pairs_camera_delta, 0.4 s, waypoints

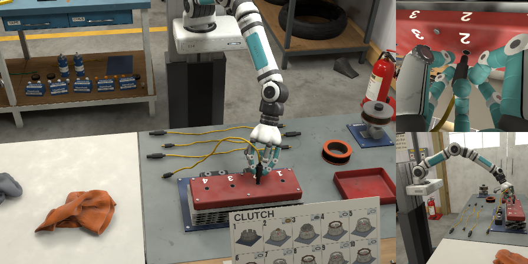R 200 122 1483, -18 98 11, 68 21 -70, 29, tips 0 -31 146, 26 -8 108, 10 13 150, 12 -17 93, -16 -8 151. Base. Camera 1164, 0 -79 -61

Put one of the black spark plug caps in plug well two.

position x=+0 y=+0 z=-1 rotation rx=+8.4 ry=+0.4 rz=-1.1 grip=-15 thumb thumb_x=+0 thumb_y=+0 thumb_z=+0 index index_x=+0 index_y=+0 index_z=+0 middle middle_x=-8 middle_y=-8 middle_z=-6 ring ring_x=+0 ring_y=+0 ring_z=+0 little little_x=+10 little_y=+6 little_z=-5 | base forward=+0 left=+0 turn_left=+0.0
